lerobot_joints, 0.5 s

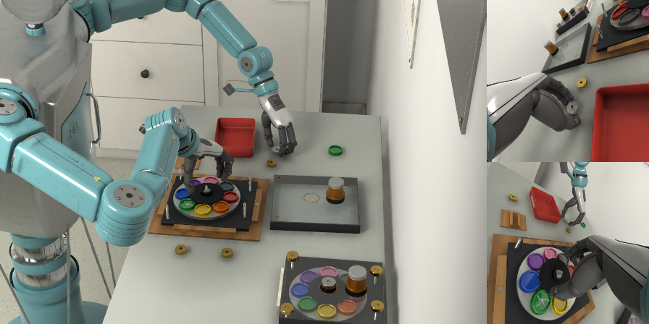R joints 80 29 -86 121 45 -69 51, 426 3 71, 0 0 -100, 71 70 0, 70, tips 15 4 124, 23 90 125, 6 90 125. L joints 102 50 -120 89 102 -26 -14, 567 242 17, 0 0 -100, -70 71 0, 35, tips 15 -22 124, 24 -72 125, 6 -72 125. Torso joints 267. Base. Camera 690 -1465 1150, -10 82 -57, 99 12 -1
{"right_j1.pos": 80.0, "right_j2.pos": 28.7, "right_j3.pos": -86.3, "right_j4.pos": 121.2, "right_j5.pos": 44.6, "right_j6.pos": -69.1, "right_j7.pos": 51.2, "right_grip.pos": 73, "right_thumb_x.pos": 15.0, "right_thumb_y.pos": 4.3, "right_thumb_z.pos": 124.3, "right_index_x.pos": 23.5, "right_index_y.pos": 89.7, "right_index_z.pos": 125.3, "right_middle_x.pos": 6.4, "right_middle_y.pos": 89.7, "right_middle_z.pos": 125.1, "left_j1.pos": 102.1, "left_j2.pos": 49.7, "left_j3.pos": -120.4, "left_j4.pos": 88.9, "left_j5.pos": 102.2, "left_j6.pos": -25.5, "left_j7.pos": -14.5, "left_grip.pos": 36, "left_thumb_x.pos": 14.7, "left_thumb_y.pos": -22.0, "left_thumb_z.pos": 124.2, "left_index_x.pos": 23.8, "left_index_y.pos": -71.9, "left_index_z.pos": 125.5, "left_middle_x.pos": 6.0, "left_middle_y.pos": -72.1, "left_middle_z.pos": 124.9, "t1.pos": 267.5, "forward.pos": 0.0, "left.pos": 0.0, "turn_left.pos": 0.0}

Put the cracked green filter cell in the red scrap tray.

{"right_j1.pos": 77.7, "right_j2.pos": 28.8, "right_j3.pos": -87.6, "right_j4.pos": 120.0, "right_j5.pos": 41.7, "right_j6.pos": -67.4, "right_j7.pos": 51.0, "right_grip.pos": 61, "right_thumb_x.pos": 15.0, "right_thumb_y.pos": 12.3, "right_thumb_z.pos": 124.3, "right_index_x.pos": 23.5, "right_index_y.pos": 81.7, "right_index_z.pos": 125.3, "right_middle_x.pos": 6.4, "right_middle_y.pos": 81.7, "right_middle_z.pos": 125.1, "left_j1.pos": 105.2, "left_j2.pos": 51.2, "left_j3.pos": -119.2, "left_j4.pos": 91.0, "left_j5.pos": 102.0, "left_j6.pos": -28.9, "left_j7.pos": -13.2, "left_grip.pos": 38, "left_thumb_x.pos": 14.8, "left_thumb_y.pos": -20.9, "left_thumb_z.pos": 124.2, "left_index_x.pos": 24.3, "left_index_y.pos": -72.3, "left_index_z.pos": 125.3, "left_middle_x.pos": 6.0, "left_middle_y.pos": -72.4, "left_middle_z.pos": 124.9, "t1.pos": 267.5, "forward.pos": -0.1, "left.pos": 0.0, "turn_left.pos": 0.0}
